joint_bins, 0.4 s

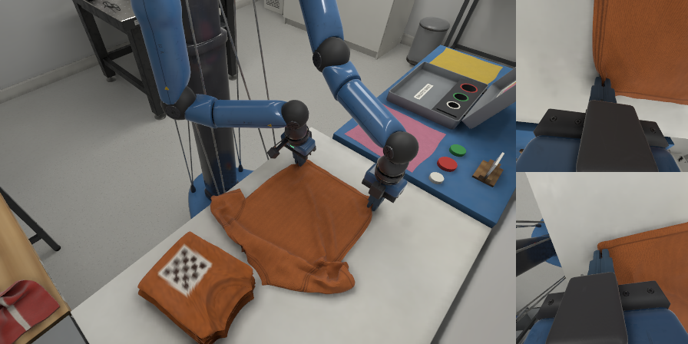R joints -33 -9 106 13 -89 -56, 331 7 18, 0 26 -97, 100 0 0, 3. L joints -21 34 49 0 -83 -69, 590 22 15, 0 0 -100, -100 0 0, 4. Torso joints 729. Base. Camera 720 -577 738, -47 47 -75, 71 70 0

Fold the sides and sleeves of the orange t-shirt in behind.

120 133 133 127 121 138 13 132 122 147 128 115 124 15 128 128 128 128
